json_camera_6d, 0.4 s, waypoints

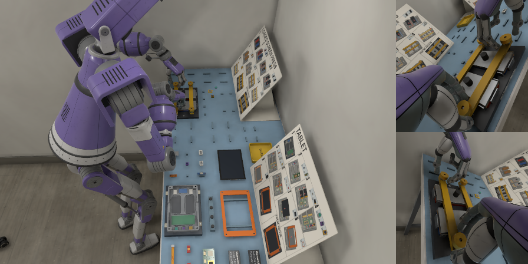R -106 -109 1539, 0 68 74, 57 -61 56, 39, tips 15 20 124, 23 74 125, 7 74 125, -10 40 66. L -114 -250 1668, 0 67 74, -88 -35 32, 31, tips 15 -23 125, 24 -69 126, 6 -70 125, -10 -40 66. Base. Camera 1112, 0 -68 -74
{"right": {"position": [-0.106, -0.109, 1.539], "rotation": [-0.824, -0.416, 0.384, 0.566, -0.609, 0.555], "gripper": 0.039, "thumb": [0.015, 0.020, 0.124], "index": [0.023, 0.074, 0.125], "middle": [0.007, 0.074, 0.125], "ring": [-0.010, 0.040, 0.066]}, "left": {"position": [-0.114, -0.250, 1.668], "rotation": [-0.474, 0.651, -0.593, -0.880, -0.353, 0.317], "gripper": 0.031, "thumb": [0.015, -0.023, 0.125], "index": [0.024, -0.069, 0.126], "middle": [0.006, -0.070, 0.125], "ring": [-0.010, -0.040, 0.066]}, "base": [0.000, 0.000, 0.000]}

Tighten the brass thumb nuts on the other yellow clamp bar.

{"right": {"position": [-0.106, -0.108, 1.538], "rotation": [-0.824, -0.415, 0.386, 0.566, -0.610, 0.554], "gripper": 0.040, "thumb": [0.015, 0.020, 0.124], "index": [0.023, 0.074, 0.125], "middle": [0.007, 0.075, 0.125], "ring": [-0.010, 0.041, 0.065]}, "left": {"position": [-0.117, -0.252, 1.670], "rotation": [-0.476, 0.653, -0.589, -0.879, -0.356, 0.316], "gripper": 0.006, "thumb": [0.016, -0.042, 0.121], "index": [0.023, -0.055, 0.124], "middle": [0.006, -0.058, 0.123], "ring": [-0.010, -0.040, 0.065]}, "base": [0.000, 0.000, 0.000]}
